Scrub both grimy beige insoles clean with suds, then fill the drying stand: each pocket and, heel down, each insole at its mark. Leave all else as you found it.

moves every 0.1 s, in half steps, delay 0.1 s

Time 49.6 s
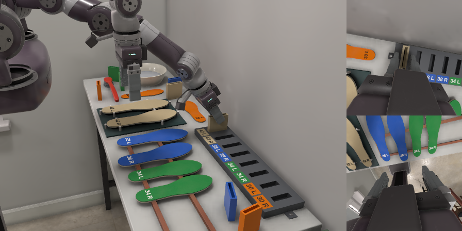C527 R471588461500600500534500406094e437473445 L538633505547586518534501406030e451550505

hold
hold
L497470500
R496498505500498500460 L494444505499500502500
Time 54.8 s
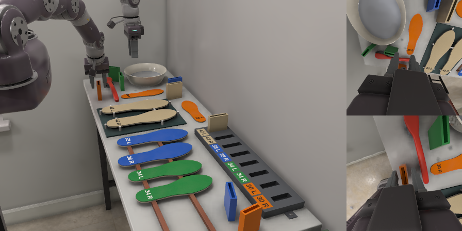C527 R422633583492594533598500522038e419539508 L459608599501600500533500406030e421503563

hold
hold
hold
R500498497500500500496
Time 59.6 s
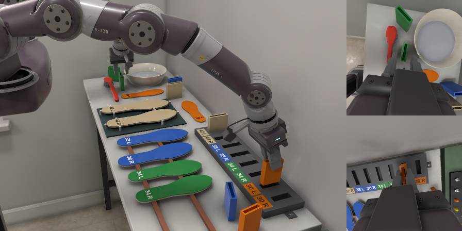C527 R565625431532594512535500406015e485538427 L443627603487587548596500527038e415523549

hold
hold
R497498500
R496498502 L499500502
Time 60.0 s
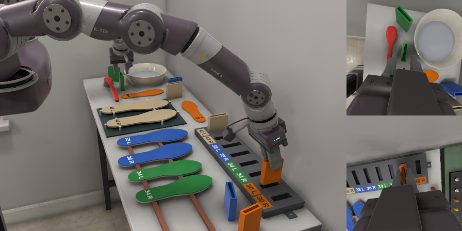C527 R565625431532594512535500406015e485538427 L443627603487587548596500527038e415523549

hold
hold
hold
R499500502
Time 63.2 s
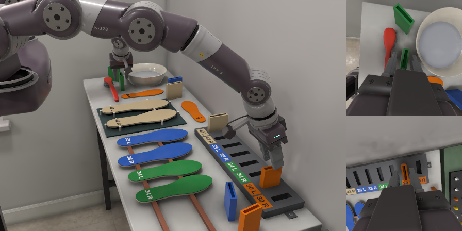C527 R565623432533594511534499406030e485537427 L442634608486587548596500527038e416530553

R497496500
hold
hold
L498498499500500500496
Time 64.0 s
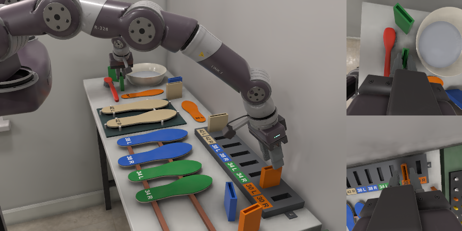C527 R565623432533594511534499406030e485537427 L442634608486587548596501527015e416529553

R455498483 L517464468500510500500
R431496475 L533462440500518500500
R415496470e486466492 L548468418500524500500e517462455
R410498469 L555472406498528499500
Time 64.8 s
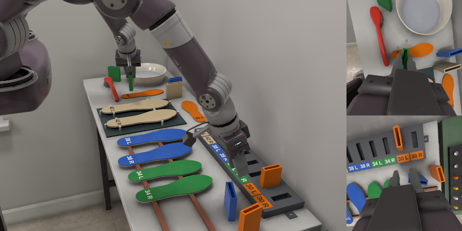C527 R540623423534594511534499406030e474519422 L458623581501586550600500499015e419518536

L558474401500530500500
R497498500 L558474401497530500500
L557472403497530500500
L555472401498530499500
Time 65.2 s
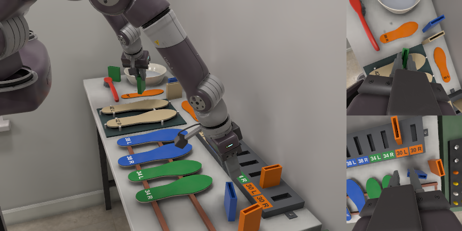C527 R537623422533594511534499406030e472518421 L470618561511586549597500477015e420514526

L555474401498530499500
L557478400498530499500
L558486401497530500500
L558496401498530499500
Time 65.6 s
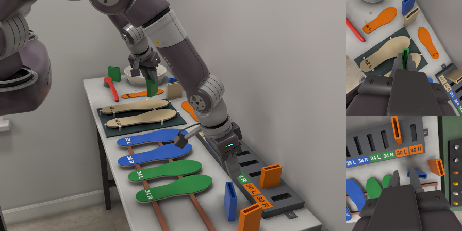C527 R537623422533594511534499406030e472518421 L481613543520586546592500460015e423512516

L558506398498530499500
L558512398498532499500
Re500504500 L558512398498532499500e535524454
L556512397498532499500
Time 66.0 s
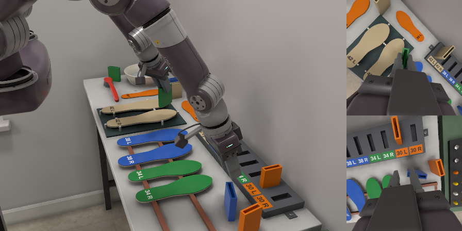C527 R537623422533594511534499406030e472518421 L495613519530587540579500439015e428516507

L556514397498530499500
L556514397498530499500
L556512397498532499500
L555512399498532499500
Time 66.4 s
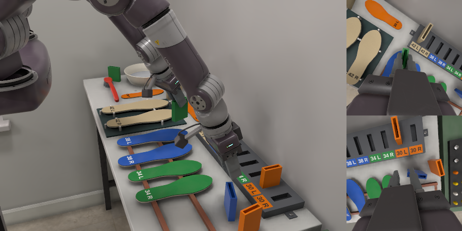C527 R537623422533594511534499406030e472518421 L508616498538587533565501424015e435522498

L555512399498530499500
L555512399498530499500
L553510402498530499500
L545508418498526499500
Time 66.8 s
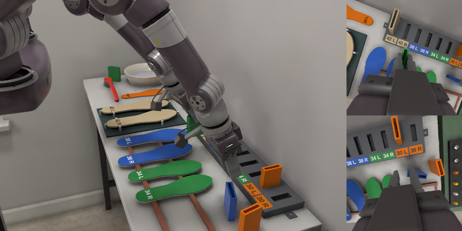C527 R537623422533594511534499406030e472518421 L520619477543587524547501412015e440533488

L533506440500520497500
L516504467
hold
hold
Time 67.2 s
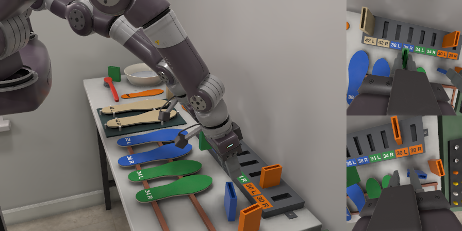C527 R537623422533594511534499406030e472518421 L527621464547587518534501406015e443544483

hold
hold
hold
hold
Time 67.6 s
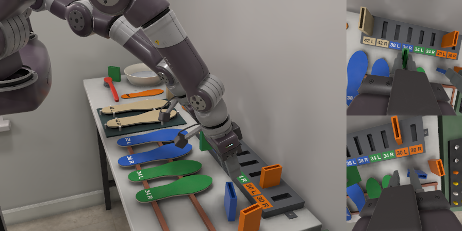C527 R537623422533594511534499406030e472518421 L527621464547587517534500406015e443544483

R498496503
L495496504
hold
L498498503
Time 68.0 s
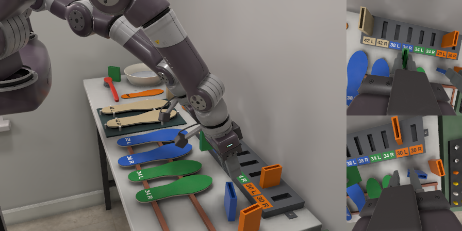C527 R537623422533594511534499406030e472518422 L527621464547587517534500406015e443544483

hold
B503497500
B510489500
B519477500
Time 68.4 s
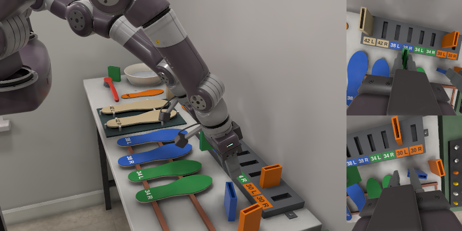C527 R537623422533594511534499406030e472518421 L527621464547587517534500406015e444544483

B528466500
B534458500
B537455499
B536456499
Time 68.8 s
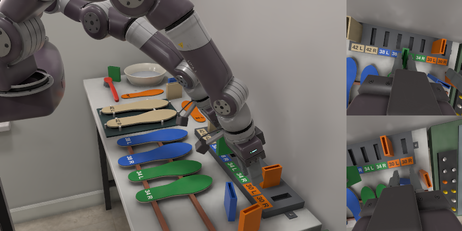C527 R549623415533594511534499406030e487518413 L539621457547586517534500406015e458544475

L493494502 B531462500
B523472500
B513484500
hold
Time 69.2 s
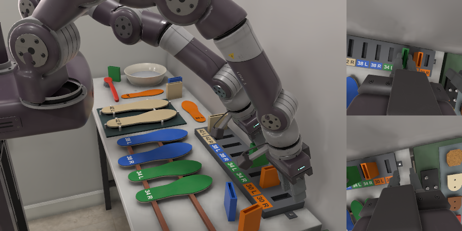C527 R570624402532594511534500406030e504517402 L560622443547587517534501406015e476543464

hold
hold
hold
hold
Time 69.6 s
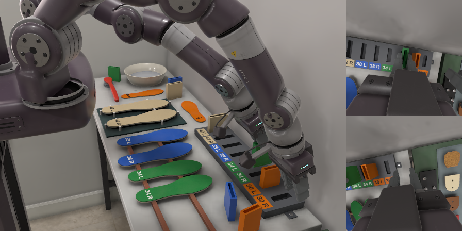C527 R570623402533594511534499406030e506517401 L560621443547586517534500406015e477543463

hold
hold
hold
hold
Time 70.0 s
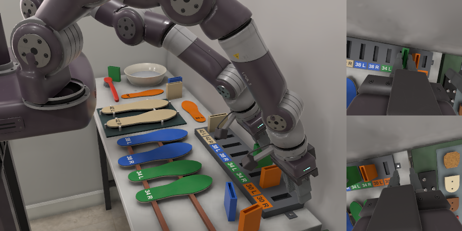C527 R571624401533594511534499406030e506518401 L561622443547587517534500406015e477544463

hold
R490498503499490502508 L498508503
R480498507499480502500 L496518505
R470498510498472503500 L495522506
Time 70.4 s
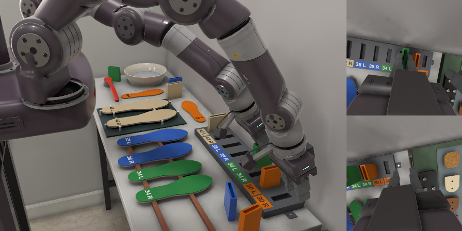C527 R570623401532594512536499407030e506518401 L561622443547587517534500406015e477544463

R463498512498466503500 L495518506
R460500512496462505500
R461500511496462505500
R461498511496462505500
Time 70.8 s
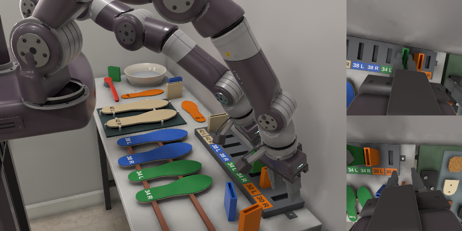C527 R565623403528595516554499416038e503517400 L561626444547587517534500406015e477547463

R460500512498462506500
R461500511496462505500 L496498502
R461500511496462505500
R460498512496462505500
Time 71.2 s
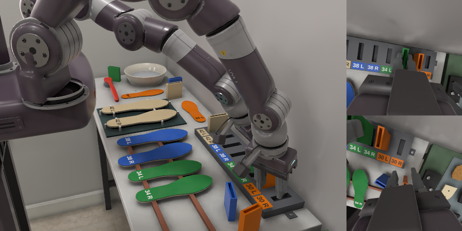C527 R556624406518596521578499437038e501516400 L561626444547587517534500406015e477547463

R461498511496462502500
R460500510496462502500
R463500509494462501500
R461500511493462502500
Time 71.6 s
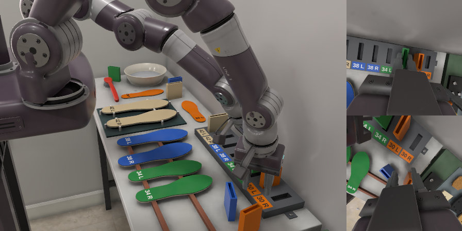C527 R549624407511597522591499458038e499514401 L561626444547587517534500406015e477547463

R461498511495462504500
R461500511495464504500
R463500509496464502500
R470498507496470502500
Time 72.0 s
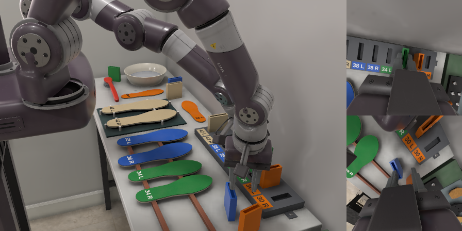C527 R540625409503598519599499488038e498513403 L561626444547587517534500406015e477547463

R476498505497478500500
R485500503497488500500
hold
R499496502500500500500
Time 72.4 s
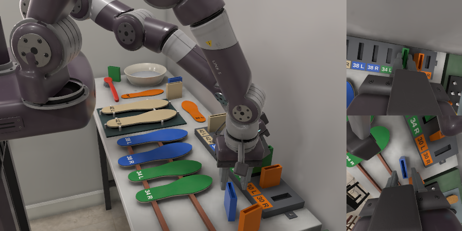C527 R536625410499598517600500505038e496512404 L561626444547587517534500406015e477547463

hold
hold
L497504500
L496510499
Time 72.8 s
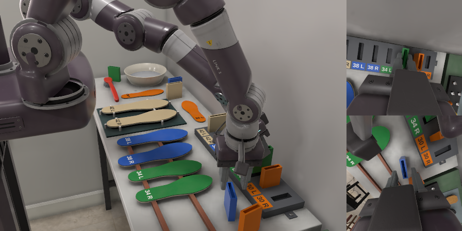C527 R536625410499598517600500505038e496512404 L561626444547587517534500406015e477547463

L494514501
L496514502
L496514502
L496514502
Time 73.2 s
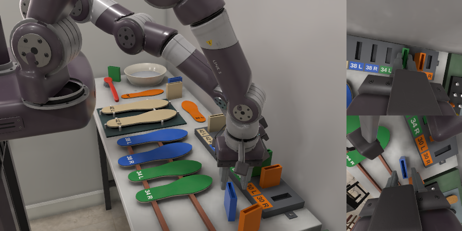C527 R536625410499598517600500505038e496512404 L561629444547587517534500406015e477550463

L499514502
L499510502
hold
hold
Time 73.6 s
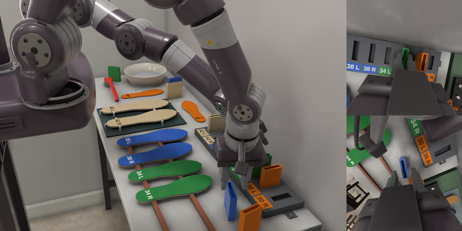C527 R536625410499598517600500505038e496512404 L560633444547587517534500406015e477554463

L497500500500498500515
hold
hold
hold
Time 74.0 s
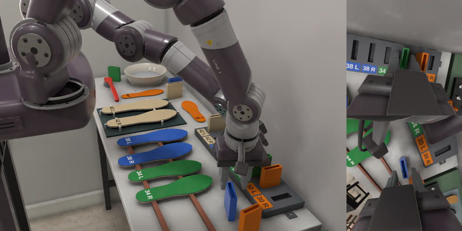C527 R536625410499598517600500505038e496512404 L560633444547587518535500406030e477555463

L496496502
hold
hold
hold
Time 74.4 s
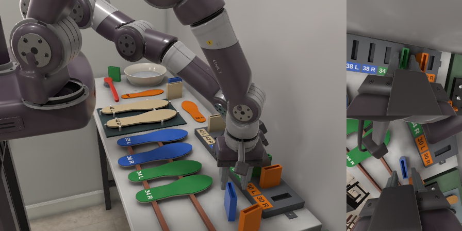C527 R536625410499598517600500505038e496512404 L560633444547587518535500406030e477554463

hold
R496516505
R497534508
R496540509
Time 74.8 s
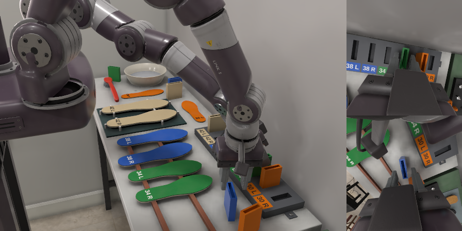C527 R536626410499598517600500505038e497513404 L560633444547587518535500406030e477554463

R497536508
R496520505
R498506503
hold
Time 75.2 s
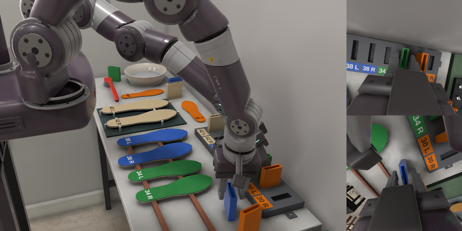C527 R536634412499598517600500505038e499519405 L561633444547587518535500406030e477554463

R497498500500502500474
R497496500
R499496502500500500500
hold
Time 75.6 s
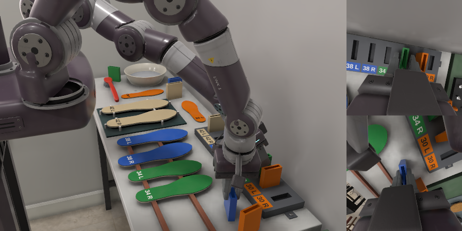C527 R535634412499598517600500504015e499519405 L560633444547587518535500406030e477554463

hold
R497498500500500500496
hold
hold
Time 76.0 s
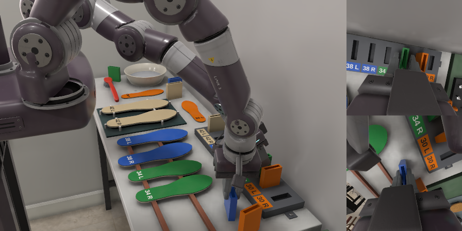C527 R536634412499598518600500505015e499519405 L560633444547587518535500406030e477554463

hold
R499474502498506499500 L498472503
R499452504498512499500 L497446508500500500508
R501448516500524500500 L490436530499500502500
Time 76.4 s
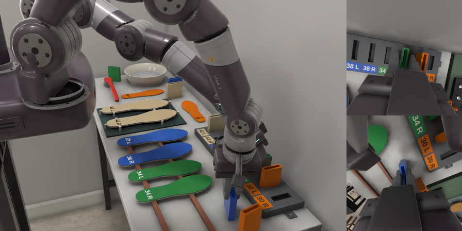C527 R536632412499599517600500503015e499517405 L561631444547587518535500406030e477552463

R505460529500534500500 L482448557498498506500
R513476548500538500500 L478470584497498508500
R518490562501538498500 L477492603498498509500
R518500569501538498500 L476504610498498509500
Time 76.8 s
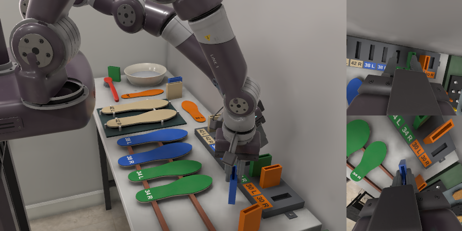C527 R537624418503599516598500481015e496510409 L558621454544588516535500406038e477536469

R518498569501538498500 L474504609497498508500
R516498568501538498500 L473502608498498506500
R517498566501540498500 L474502609500496507500
R519498567501540498500 L474502609500496507500
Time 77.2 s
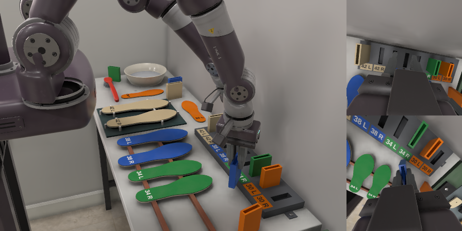C527 R541624430508599515591500458015e498510418 L554622474540590515536500407038e477527482

R519498567500538500500e505504524 L474504609498498506500e509472560
R518498569500538500500 L474504609498498506500
R516500568501540498500 L474504609497498508500
R516500568501540498500 L470504608498498509500
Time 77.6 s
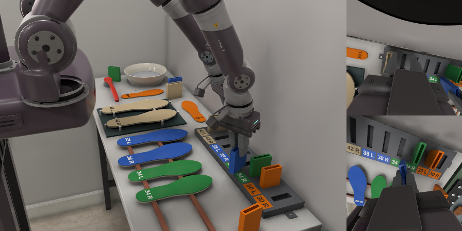C527 R546624446512599512573499431015e499512427 L548623500535593514538500407038e478521495

R517498566501538498500 L465502604500498507500
R517498566500538500500 L455502599498498506500
R515498562502538501500 L444502596498496506500
R511498551503532500500 L438502591498498506500
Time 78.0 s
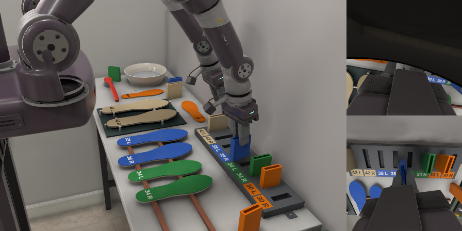C527 R550625460515599507550499414015e500515437 L541624522530595512539500408038e477517508

R506498538501524498500 L435502589500498507500
R504498521 L436502590500498507500
L435504591497498508500
L436502590497498508500
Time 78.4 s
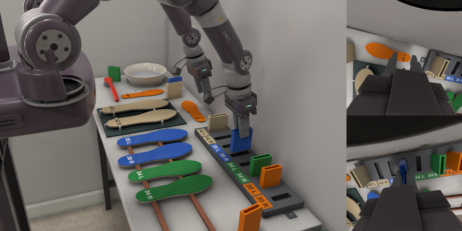C527 R552624469516599505534499406015e500518442 L528625541526596511540500408038e473514521

L436502590500498507500
L433502590500498507500
L433502590498498506500
R497498498500502500500 L436504590498498506500
